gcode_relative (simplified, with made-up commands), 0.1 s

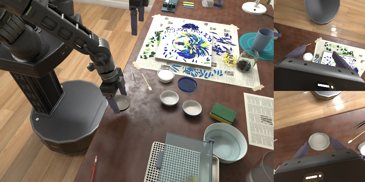R 524 -257 829, 20 0 -98, 0 100 0, 84. L 513 71 992, 0 0 -100, 0 100 0, 110. Camera 720 -723 1490, -17 62 -76, 97 26 0

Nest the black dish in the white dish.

T1 G91 G1 X11.9 Y6.3 Z0.0 A0.0 B0.0 C0.0 S79.0
